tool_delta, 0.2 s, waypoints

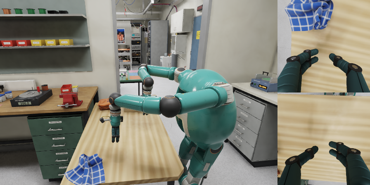R 37 518 1079, -12 99 3, 18 5 -98, 28, tips 0 -23 146, 12 21 147, -12 22 147. L -145 530 772, -8 100 -2, -21 1 98, 28, tips 0 23 146, 12 -22 147, -12 -22 147. Base. Camera 668, -1 32 95, 100 2 0

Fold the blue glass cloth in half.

R500500500t500500500i500499500m500500500 L517472513501501500500t500500500i500501500m500501500 B500500500
